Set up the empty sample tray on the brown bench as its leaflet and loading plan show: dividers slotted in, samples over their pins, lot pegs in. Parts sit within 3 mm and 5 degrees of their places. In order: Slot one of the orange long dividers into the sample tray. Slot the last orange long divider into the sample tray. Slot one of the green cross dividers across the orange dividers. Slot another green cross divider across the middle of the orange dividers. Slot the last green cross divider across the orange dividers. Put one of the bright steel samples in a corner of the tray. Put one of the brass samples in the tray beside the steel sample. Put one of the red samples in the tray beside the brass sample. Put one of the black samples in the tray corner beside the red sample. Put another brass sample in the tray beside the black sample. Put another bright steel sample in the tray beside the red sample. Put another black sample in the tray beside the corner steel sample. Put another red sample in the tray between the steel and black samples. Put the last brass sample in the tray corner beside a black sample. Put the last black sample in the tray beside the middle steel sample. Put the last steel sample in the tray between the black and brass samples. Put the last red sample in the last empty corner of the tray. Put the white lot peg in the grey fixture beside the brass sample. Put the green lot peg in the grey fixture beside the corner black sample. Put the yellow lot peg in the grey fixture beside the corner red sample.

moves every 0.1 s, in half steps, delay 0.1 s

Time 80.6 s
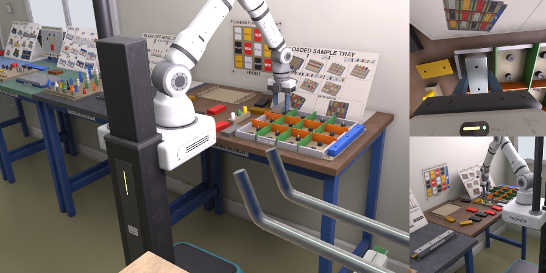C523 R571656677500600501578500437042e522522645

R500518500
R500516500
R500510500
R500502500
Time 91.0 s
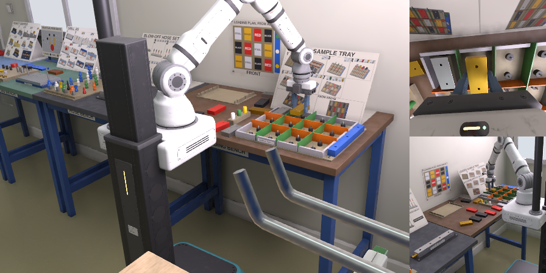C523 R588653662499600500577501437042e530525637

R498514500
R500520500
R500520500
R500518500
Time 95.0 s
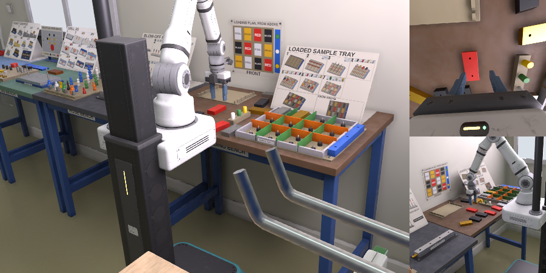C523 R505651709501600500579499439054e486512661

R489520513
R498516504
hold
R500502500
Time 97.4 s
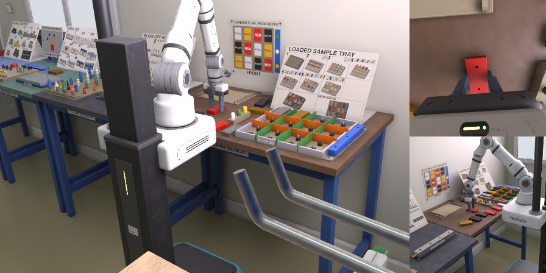C523 R503665712499600499579500439042e488522673

R500490498500500500490
R502472498500500500490
R511450493
R525430484
R546430470
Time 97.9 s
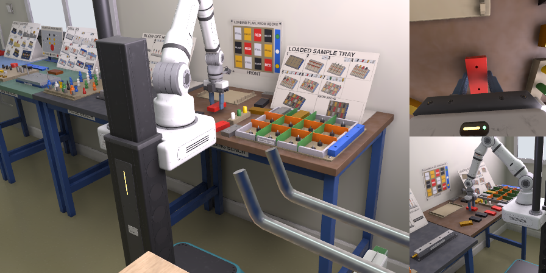C523 R504660711500600499579500439042e487518669

R567444458
R580462451
R588480448
R590492446500502498500
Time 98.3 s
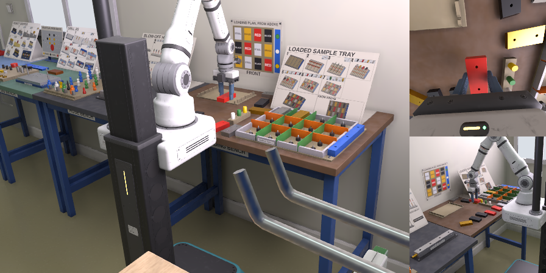C523 R517648703499600500579501439042e491511657

R592496446
R592498446
R592500446
R592500446
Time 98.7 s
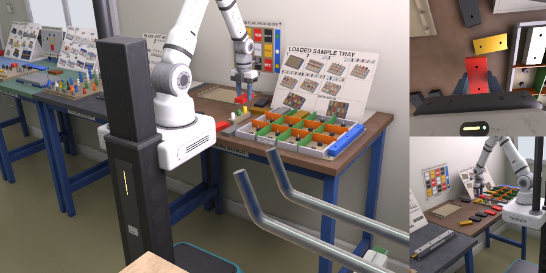C523 R534647692499600500578501438042e500511650

R592500446
R594498446498502500500
R594498446
R591500444
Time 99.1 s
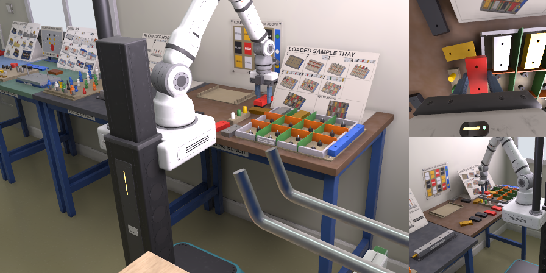C523 R556647679499600500578501438042e511513644

R590500446
R592500446
R592498446500502498500
R592500446
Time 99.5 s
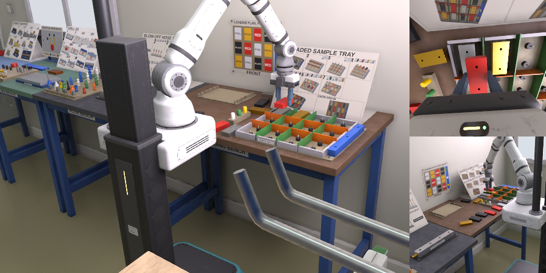C523 R573647669499600500578501437042e521517638

R592500446
R588504448
R580508453
R565514460
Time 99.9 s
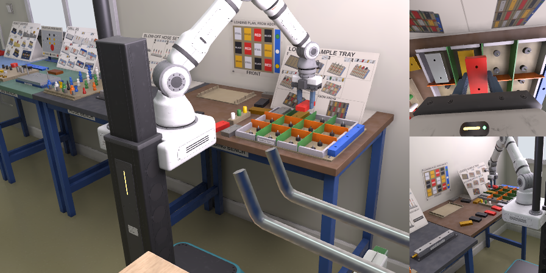C523 R593647657499600500577501437042e531524632

R546520472
R525522486
R510520495
R502512500500500500500
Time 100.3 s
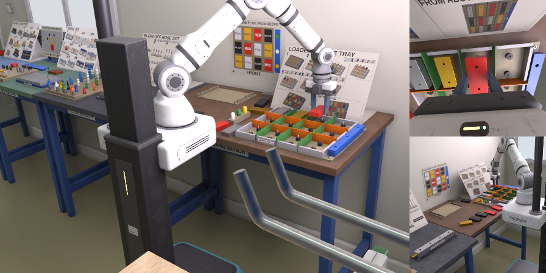C523 R605651649499600500577500437042e538530629

R500506500
hold
hold
hold
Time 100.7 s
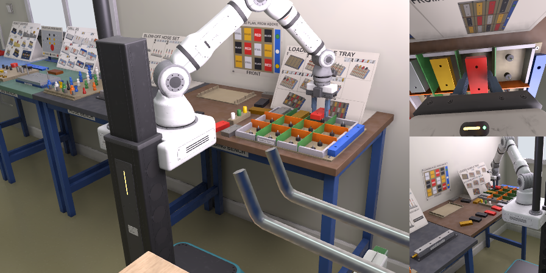C523 R606654649499600500577500437042e539532630

hold
R498508498
R496516498502500500500
R498520498
R500520500
R500520500
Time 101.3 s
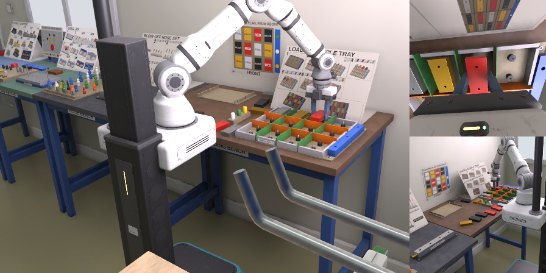C523 R605657648499600501577501437042e540533630

R500518500
R500510500
R500504500
hold
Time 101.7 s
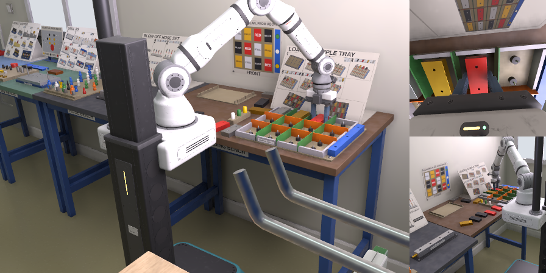C523 R605661648499600500577501437042e541535630

hold
R500504500500500500514
R500504500502500500512
hold
R500502500
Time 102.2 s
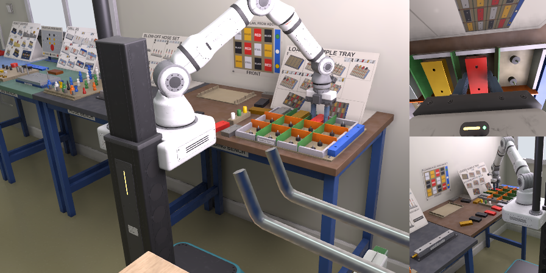C523 R605661648499600500577501437045e542535630

hold
hold
R500490500
R500472500
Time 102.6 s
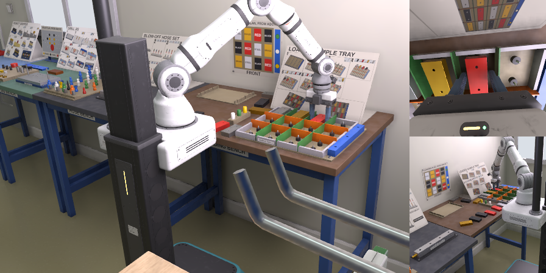C523 R605661648499600501577501437054e542535630

R485454509
R462444527
R438452546498498500500
R423470557498494500500
